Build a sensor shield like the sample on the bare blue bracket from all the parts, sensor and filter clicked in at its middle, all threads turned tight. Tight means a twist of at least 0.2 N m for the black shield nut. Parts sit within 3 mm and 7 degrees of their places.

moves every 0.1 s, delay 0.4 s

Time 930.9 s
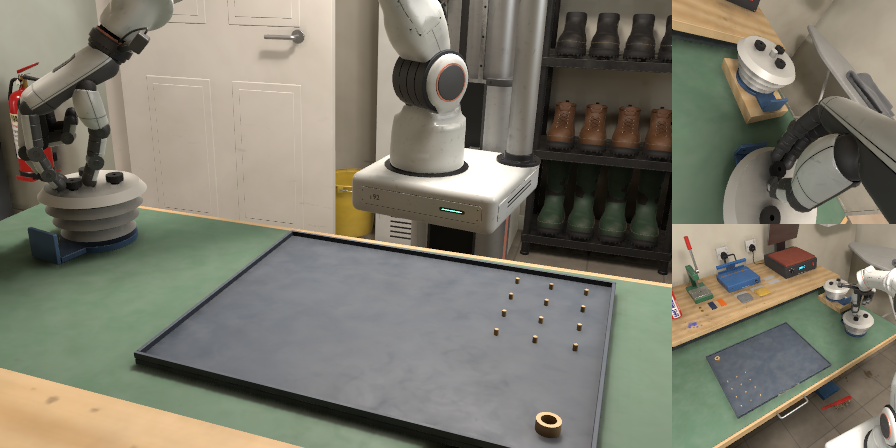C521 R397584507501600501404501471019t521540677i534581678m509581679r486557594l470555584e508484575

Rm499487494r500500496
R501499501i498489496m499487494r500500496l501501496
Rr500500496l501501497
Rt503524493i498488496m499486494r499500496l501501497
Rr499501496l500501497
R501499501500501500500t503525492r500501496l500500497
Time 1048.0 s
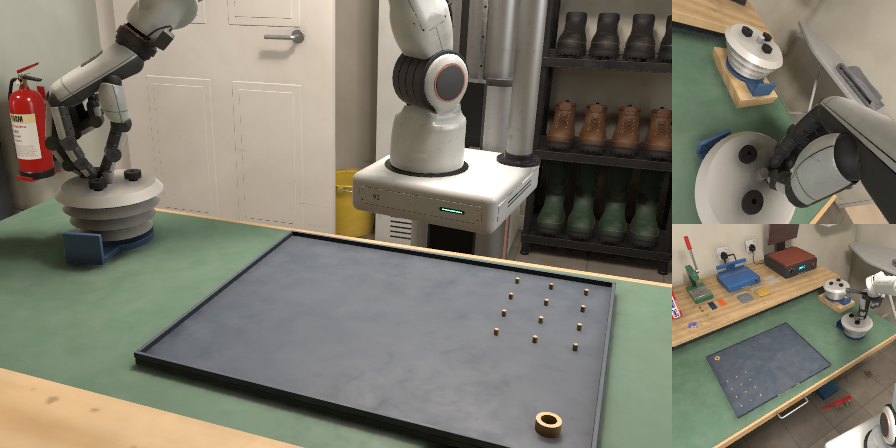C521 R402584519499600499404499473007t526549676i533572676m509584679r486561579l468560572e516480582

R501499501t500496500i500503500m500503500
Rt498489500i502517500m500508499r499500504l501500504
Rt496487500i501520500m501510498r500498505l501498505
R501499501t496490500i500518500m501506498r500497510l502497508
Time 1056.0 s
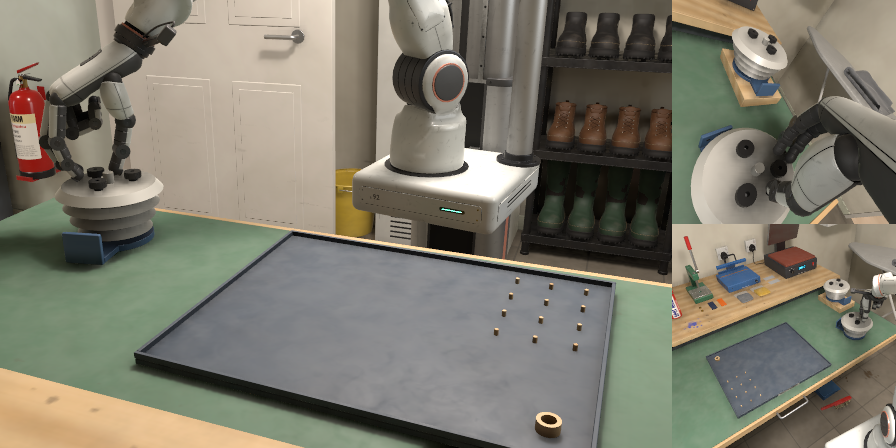C521 R402584521501600497406500467043t521534677i534599678m509598678r486557586l470555579e515480583

R501493501r500500503
R501481501r500500503l500500501
R501467501
R501456501
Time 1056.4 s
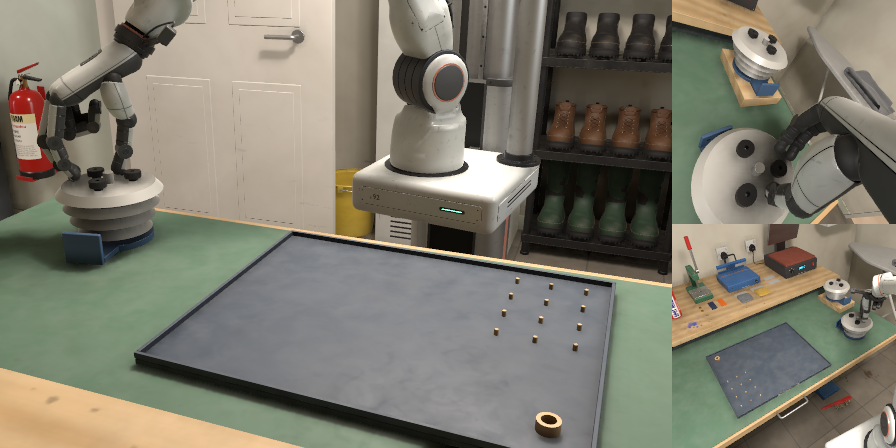C521 R402584521501600497406500467045t521533677i533600678m509600678r486557590l470555583e515480583

R501454500
R500461500
R500473500
R501487501
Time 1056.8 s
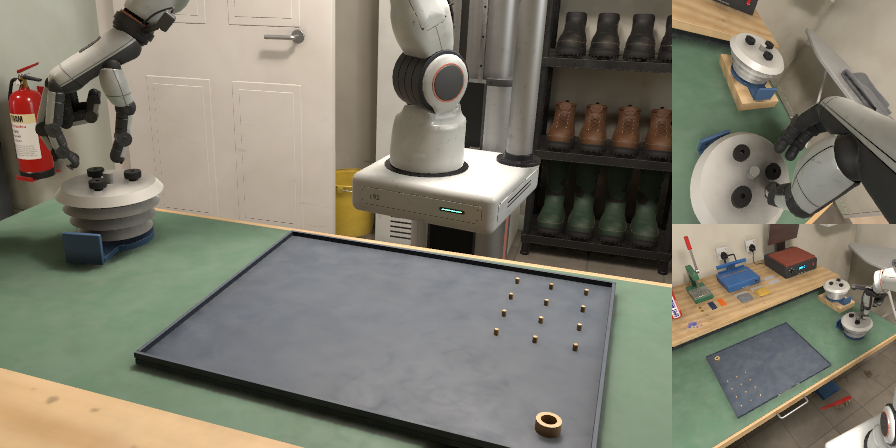C521 R402574521501600497406500467045t521533677i533600678m509600678r486557593l469555584e519478585

hold
hold
R500499500
hold
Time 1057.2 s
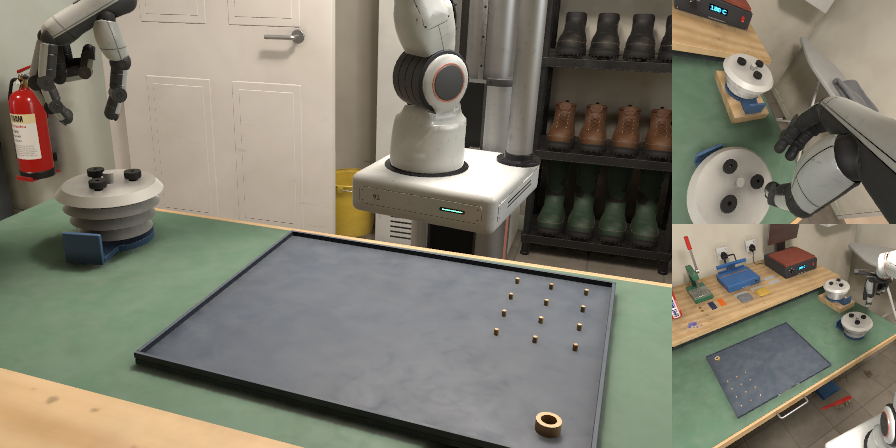C521 R402560521501600497406500467045t521533677i533600678m509600678r486557593l469555584e521477586

hold
hold
hold
hold
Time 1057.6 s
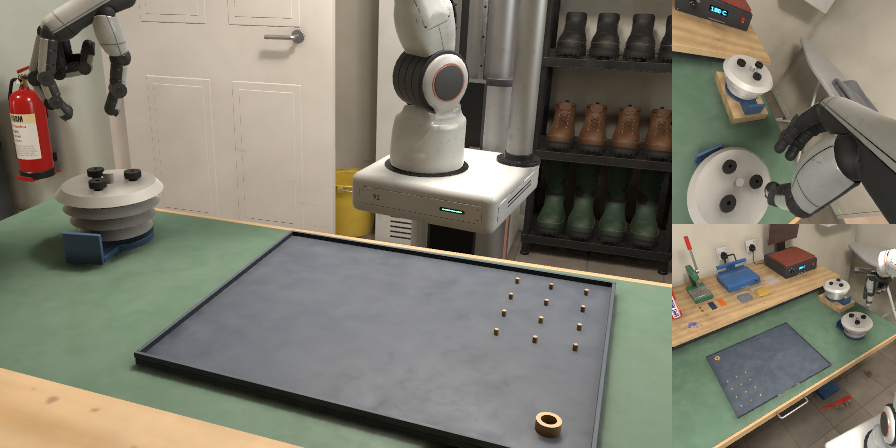C521 R402560521501600497406500467045t521533677i533600678m509600678r486557593l469555584e521477586

hold
hold
hold
hold
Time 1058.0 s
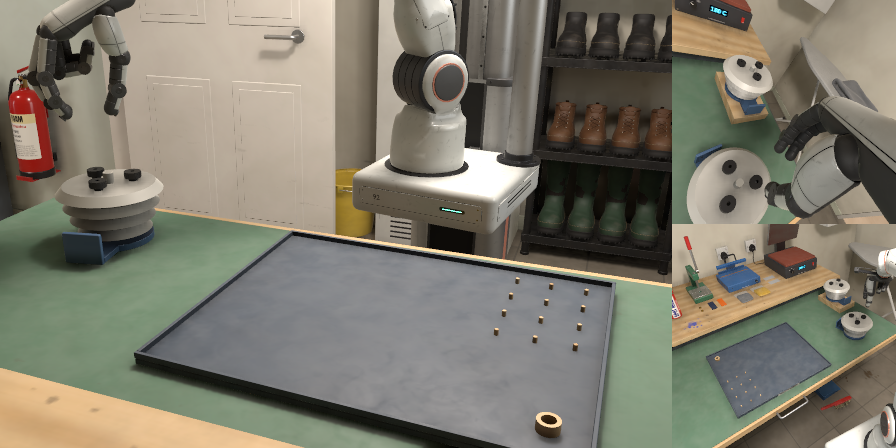C521 R402560521501600497406500467045t521533677i533600678m509600678r486557593l469555584e521477586

done
